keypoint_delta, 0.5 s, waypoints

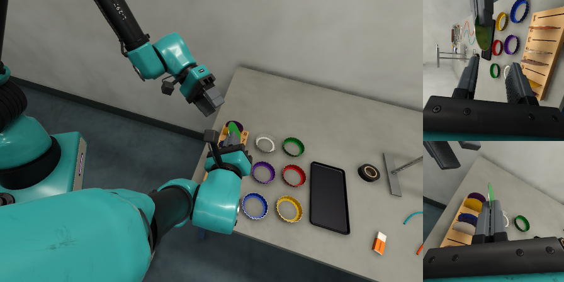R 82 419 279, 25 18 95, 79 -60 -9, 0. L 29 406 381, 63 40 -66, -41 90 16, 42. Camera 616, 5 84 55, 100 -6 0

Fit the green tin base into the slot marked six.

R537501499437499503426500511 L521521484482467461502478498
